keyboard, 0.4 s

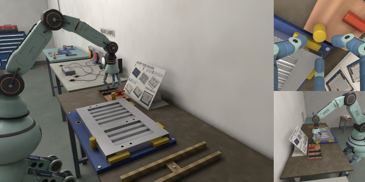R -162 452 1242, 0 100 0, 87 0 49, 43, tips 0 -30 147, 26 15 146, -25 15 147. Base. Camera 1347, -1 37 93, 100 1 0

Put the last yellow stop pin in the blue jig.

> f22 x1
